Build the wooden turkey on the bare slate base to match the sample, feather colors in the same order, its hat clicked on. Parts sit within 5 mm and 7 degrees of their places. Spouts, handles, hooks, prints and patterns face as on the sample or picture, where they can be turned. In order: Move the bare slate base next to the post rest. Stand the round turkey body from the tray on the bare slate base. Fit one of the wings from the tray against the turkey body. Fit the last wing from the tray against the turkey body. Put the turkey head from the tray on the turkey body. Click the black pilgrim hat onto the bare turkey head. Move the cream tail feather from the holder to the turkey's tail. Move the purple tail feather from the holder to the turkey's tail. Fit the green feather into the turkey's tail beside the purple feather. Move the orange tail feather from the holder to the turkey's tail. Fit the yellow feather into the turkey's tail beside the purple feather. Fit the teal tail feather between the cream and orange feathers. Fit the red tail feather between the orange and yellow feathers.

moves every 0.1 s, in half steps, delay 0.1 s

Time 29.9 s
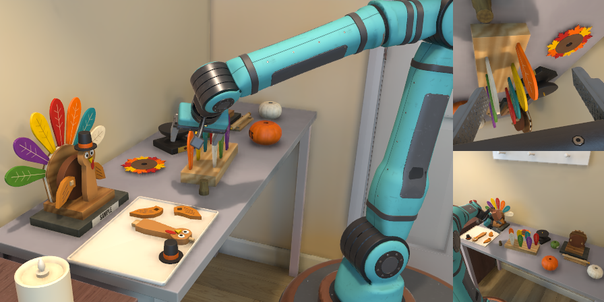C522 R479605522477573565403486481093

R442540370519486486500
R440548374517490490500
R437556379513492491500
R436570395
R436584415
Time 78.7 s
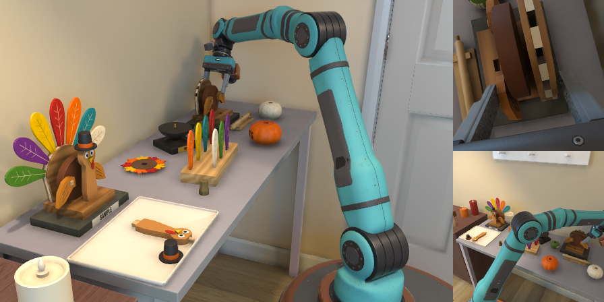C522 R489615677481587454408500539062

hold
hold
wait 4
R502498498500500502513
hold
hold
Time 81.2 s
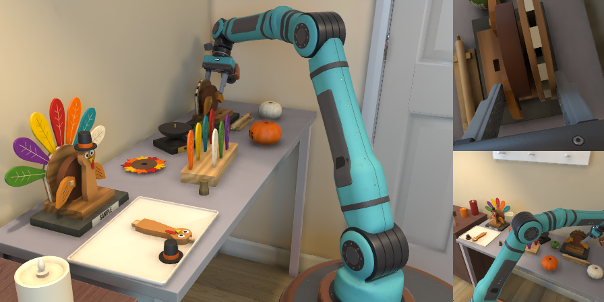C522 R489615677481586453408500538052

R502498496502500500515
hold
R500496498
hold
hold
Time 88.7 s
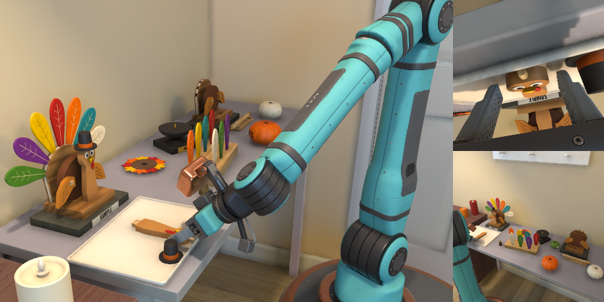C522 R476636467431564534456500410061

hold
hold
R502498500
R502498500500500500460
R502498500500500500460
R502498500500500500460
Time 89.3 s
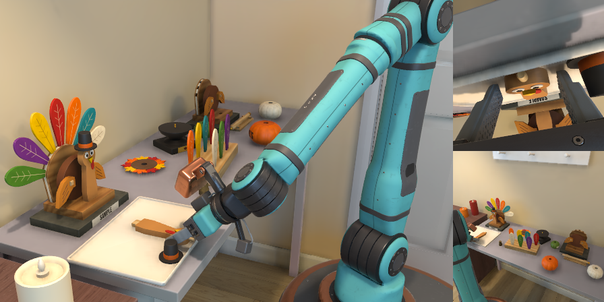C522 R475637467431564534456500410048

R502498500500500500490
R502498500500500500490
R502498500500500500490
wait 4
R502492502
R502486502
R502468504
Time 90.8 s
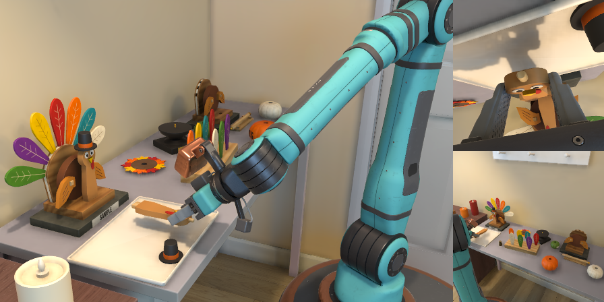C522 R475625473432565534455499411043

R511408616481514510500
R514416624475518512500
R518426628471520513500
R519430631466524515500
R519436632464526515500
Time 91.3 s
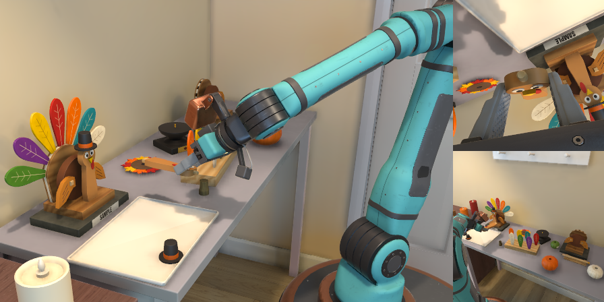C522 R477607498430565530446480418043

R519440632462530514500
R519446632462530514500
R519450632460532514500
R521452631460534514500
R520454629458536514500
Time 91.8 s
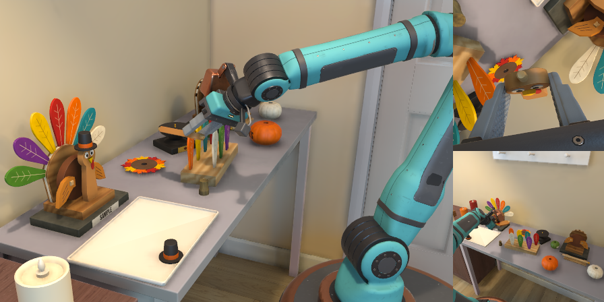C522 R480598521430566526436457436043

R520458629458536514500
R518462628458536514500
R519464631456538514500
R519464632454542514500
R519466636452544513500
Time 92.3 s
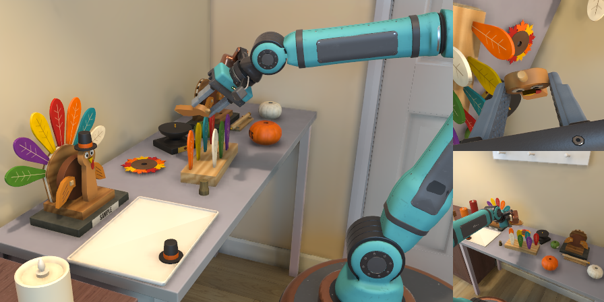C522 R484590547430567523429437469043

R521468639450546513500
R520470643449548511500
R520474645447550511500
R520476647446554513500
R520480647446556513500
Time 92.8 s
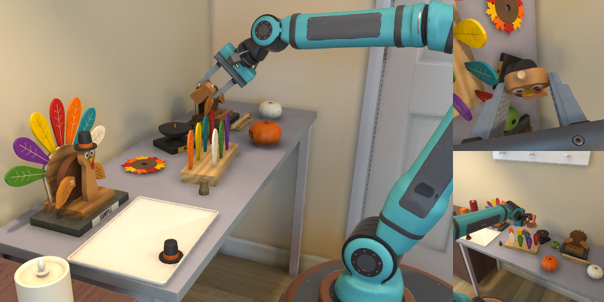C522 R488584577431569521434428520043

R522482647445558513500
R522484649445558513500
R522488649443560512500
R522490649443562512500
R522492647443564512500
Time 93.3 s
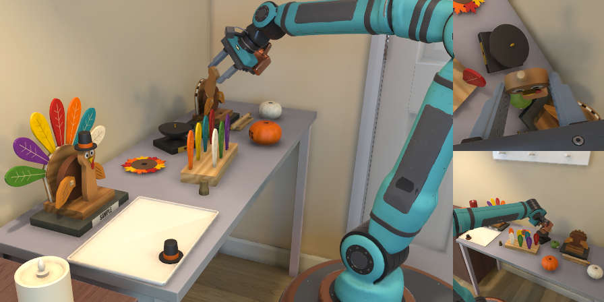C522 R492581603433571521454438563043

R520496649445566513500
R520502649445566513500
R518510646445566513500
R518518646446566513500
R516528642448566513500
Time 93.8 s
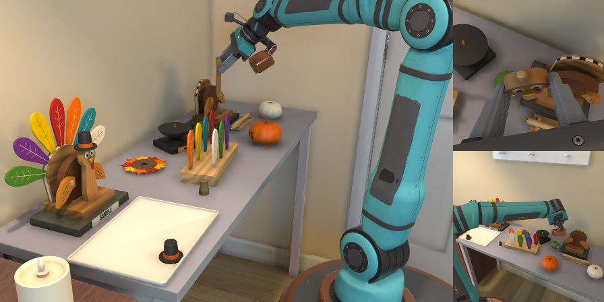C522 R495581632436574522495467594043

R515540638453564511500
R511558630459558510500
R505570609467546507500
R500576578479530506500
R498564546
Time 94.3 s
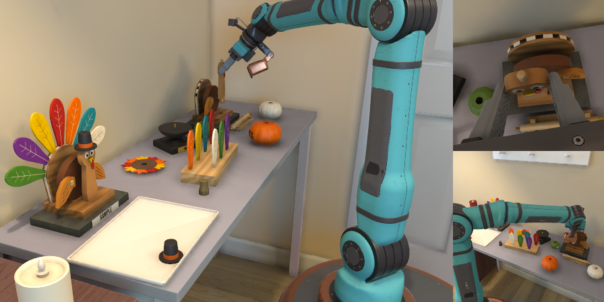C522 R497592658440577523534497594043

R498546520
R499524506500502500500
hold
hold
R502498498
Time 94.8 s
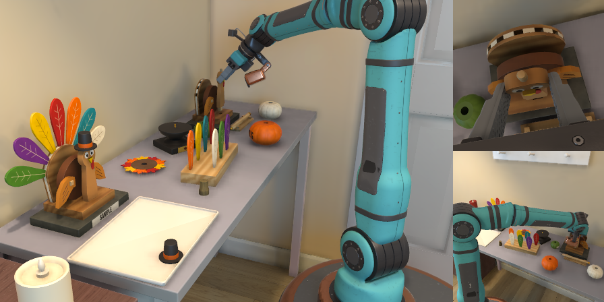C522 R497599662440577524538500593043

R502498498
hold
hold
hold
R500496496
R501496494
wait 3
R502500496
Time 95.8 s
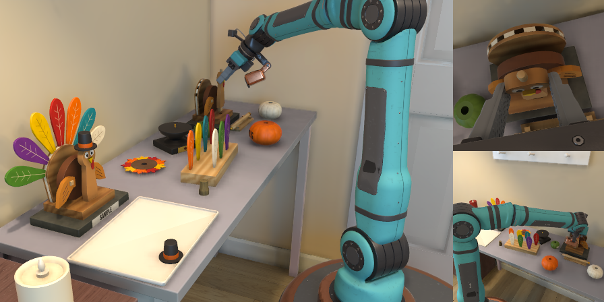C522 R497600662441577524538500593043

R502504496
R502508496
R502510498
R502512498
R502510498
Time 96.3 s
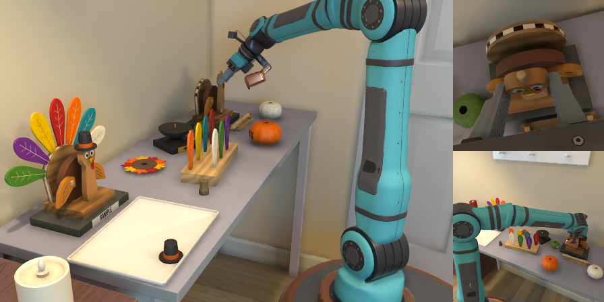C522 R497601662441577524538500593043

hold
R500502496
hold
hold
R500506498500500500500
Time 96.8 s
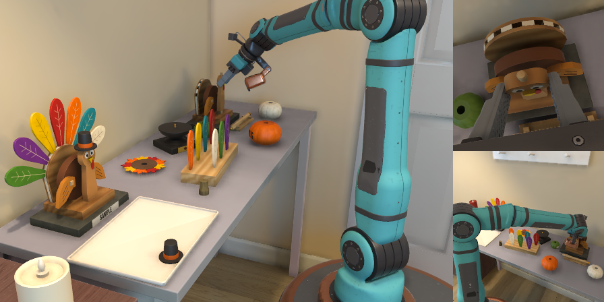C522 R497603662441577525538500593043

R500514498
R502522498
R500524498
R500520498
hold
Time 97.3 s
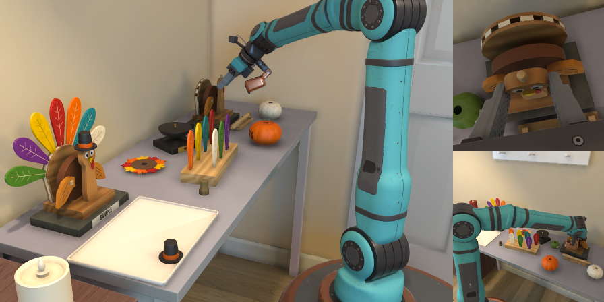C522 R497605662440576525538500593043

hold
hold
R500504498500500498514
hold
hold
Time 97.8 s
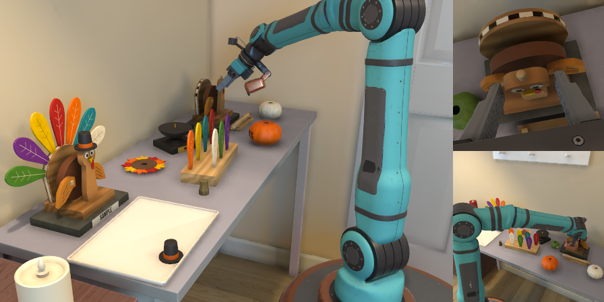C522 R497607662441577525538500593057

R502496496500500500500
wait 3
R506492497
R513484493
R524470484502496498500
R533458471505488494500
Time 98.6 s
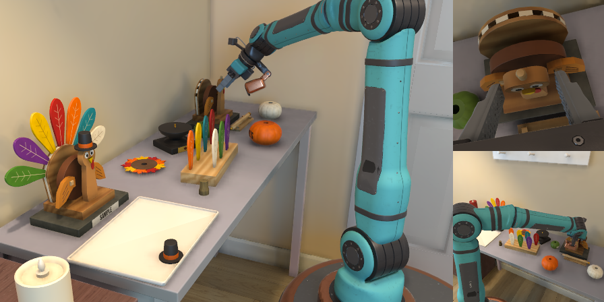C522 R498606661441577525538500593057

R536454437513474489500
R534458401520458484488
R525470370528448481500
R518480355530442479500
R511490350532438481500
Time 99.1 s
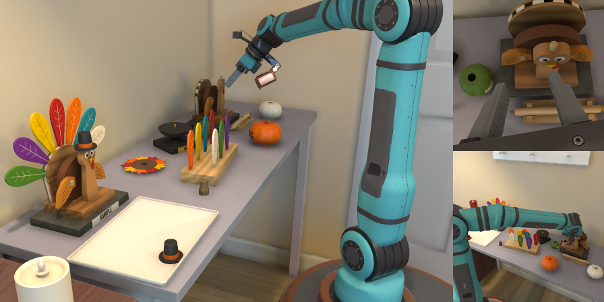C522 R504599646442579520516486598045

R507494348534438483500
R503498348536436485500
R501500347535436487500
R499502347537434488500
R497504349537432490500
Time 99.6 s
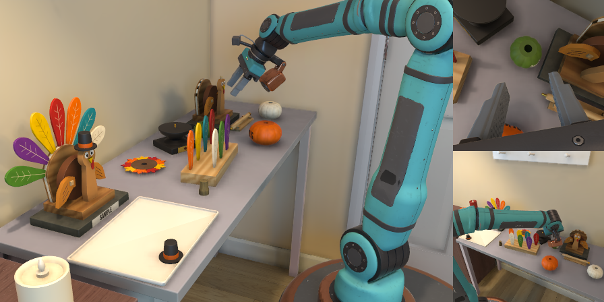C522 R504598619444581516477466591045

R495504349539432490500
R495506349541430490500
R495508349543430492500
R493508351543428492500
R493508351543428494500
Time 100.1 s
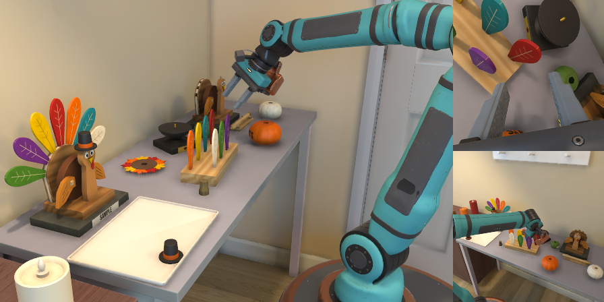C522 R503600587443582512435447554045

R491510350543428494500
R491512350545428496500
R491512350545428496500
R490512354545428496500
R488512356545430496500
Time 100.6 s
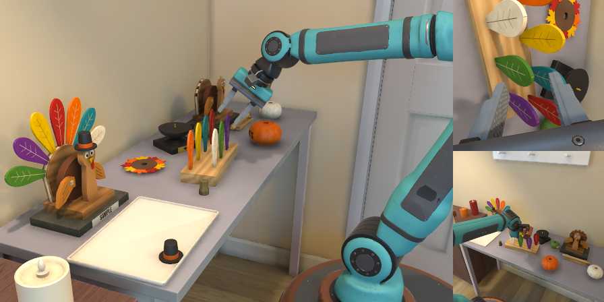C522 R501602558442581509419442499045

R487512362542434498500
R487512364542436498500
R487514370540438500500
R486512372538440500500
R484514374538442500500
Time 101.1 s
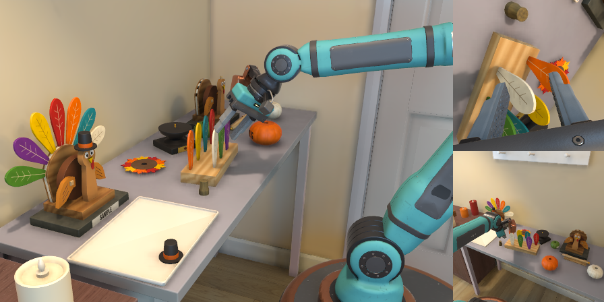C522 R498605531440580507430452448045

R484514374538444500500
R482516372538444500500
R483516370538444500500
R481518366536446500500
R479520361536446502500
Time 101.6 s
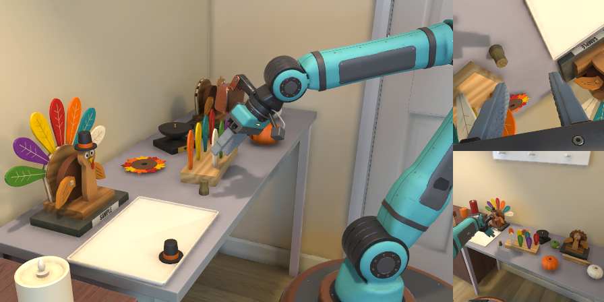C522 R495608506438578506456472415045

R478522357536448502500
R476524355534452501500
R476526353530458501500
R474530353524466500500
R472532353516476502500
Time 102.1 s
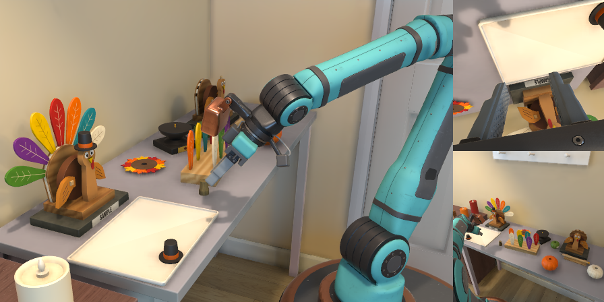C522 R492613482436577504484492402045

R468538356510486501500
R463544364
R461546390
R461548424
R468538459
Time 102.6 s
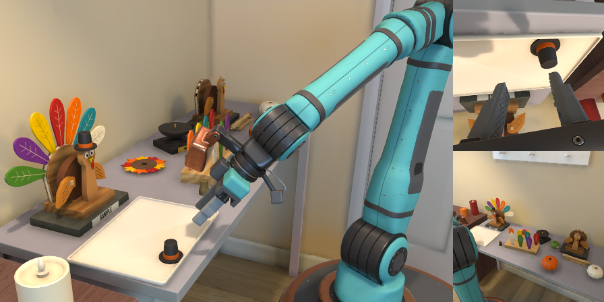C522 R485620455436576504495501400045

R478528482
R486514495
hold
hold
hold
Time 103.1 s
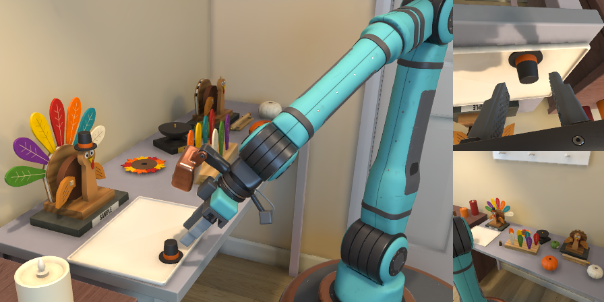C522 R480626450436577503495500400045

R502498500
hold
R500502500
R492512503
R482524504
R470536503
R466540503
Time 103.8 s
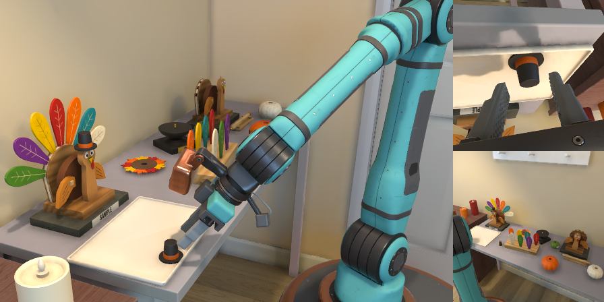C522 R478629450436577503495500400045

R468538501
R474532501
R482522502
R488514503
hold
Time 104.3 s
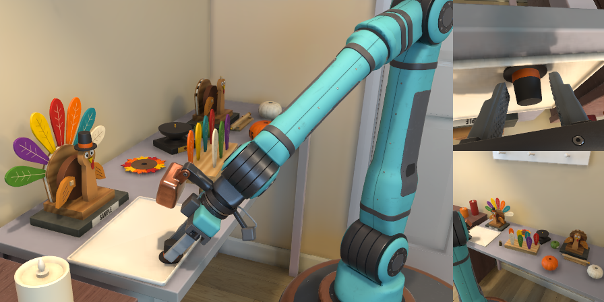C522 R472636450436577503495500400045

hold
hold
R502498500500500500460
R502498500498500500460
R502498500498500500467
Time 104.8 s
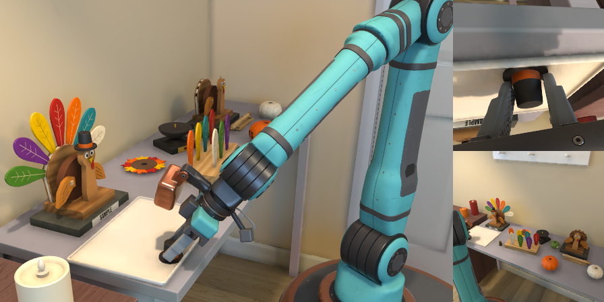C522 R472636450436577503495500400029

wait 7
R502498502
R502498504
hold
hold
hold
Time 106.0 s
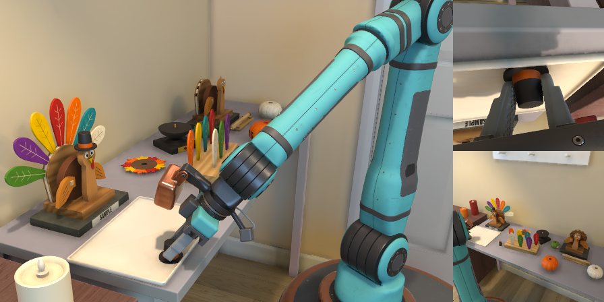C522 R472636450436577503495499400028

R502494502
R502486502
R504470504
R505452513
R508432541
R509418571
